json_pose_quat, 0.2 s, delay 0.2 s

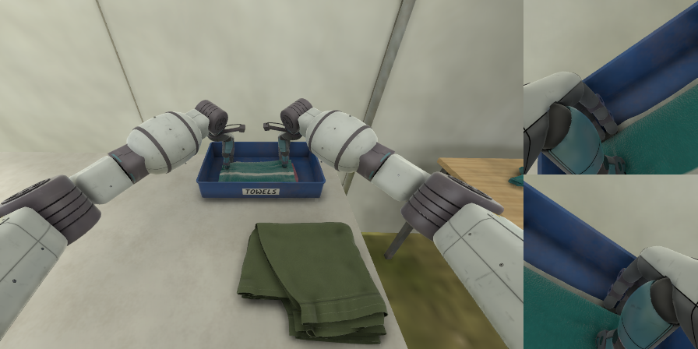R 963 -93 41, -14 0 -99, 99 -1 -14, 34, tips 21 31 154, 30 85 155, 6 85 155. L 958 141 38, -14 0 -99, -99 0 14, 34, tips 21 -31 153, 29 -85 155, 6 -86 154. Base. Head 0 39. Camera 235 0 556, 78 0 -63, 0 -100 0
{"right": {"position": [0.963, -0.093, 0.041], "rotation": [0.049, -0.708, -0.702, 0.052], "gripper": 0.034, "thumb": [0.021, 0.031, 0.154], "index": [0.030, 0.085, 0.155], "middle": [0.006, 0.085, 0.155]}, "left": {"position": [0.958, 0.141, 0.038], "rotation": [0.049, 0.704, -0.707, -0.051], "gripper": 0.034, "thumb": [0.021, -0.031, 0.153], "index": [0.029, -0.085, 0.155], "middle": [0.006, -0.086, 0.154]}, "base": [0.000, 0.000, 0.000], "head": [0.001, 0.681]}

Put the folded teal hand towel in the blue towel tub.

{"right": {"position": [0.963, -0.092, 0.039], "rotation": [0.055, -0.708, -0.702, 0.058], "thumb": [0.021, 0.031, 0.153], "index": [0.030, 0.085, 0.154], "middle": [0.006, 0.084, 0.155]}, "left": {"position": [0.958, 0.141, 0.036], "rotation": [0.057, 0.706, -0.703, -0.058], "gripper": 0.033, "thumb": [0.021, -0.032, 0.153], "index": [0.029, -0.084, 0.155], "middle": [0.006, -0.085, 0.155]}}
